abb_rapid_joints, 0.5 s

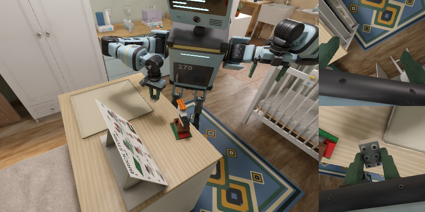R joints 128 46 -98 122 100 -87 -88, 408 -182 1004, 0 0 -100, -28 -96 0, 31. L joints 150 70 -86 120 -59 115 -123, 338 340 1185, 0 0 -100, 0 100 0, 110. Torso joints 432. Base. Camera 1100 17 1583, -72 -18 -67, -25 97 2
T_ROB_R: MoveAbsJ [128.1,46.0,-98.0,122.2,99.8,-86.9,-88.4], vmax, fine, tool0;
T_ROB_R: g_MoveTo 30.5;
T_ROB_L: MoveAbsJ [149.6,70.2,-86.4,120.0,-58.7,114.8,-122.7], vmax, fine, tool0;
T_ROB_L: g_MoveTo 110.0;
Set_torso [431.9];
Set_base [0.0,0.0,0.0];

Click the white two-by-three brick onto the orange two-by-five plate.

T_ROB_R: MoveAbsJ [130.3,27.8,-90.9,107.6,105.8,-92.1,-112.2], vmax, fine, tool0;
T_ROB_R: g_MoveTo 0.0;
